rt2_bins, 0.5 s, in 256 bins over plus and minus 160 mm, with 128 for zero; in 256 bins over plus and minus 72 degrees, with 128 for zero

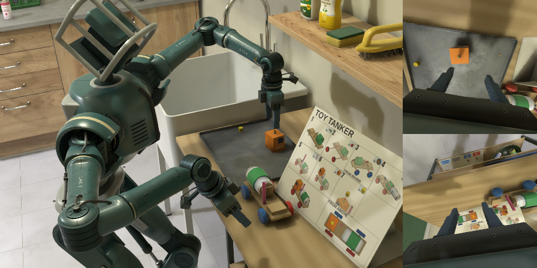R 446 -230 144, 45 28 -85, -52 85 1, 54. L 469 304 142, 0 -1 -100, 41 -91 1, 72. Base. Camera 652 -1309 1005, -23 84 -49, 97 22 -7

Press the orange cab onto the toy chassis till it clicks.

0 128 128 128 128 128 128 130 127 152 100 128 129 149 89 128 128 128
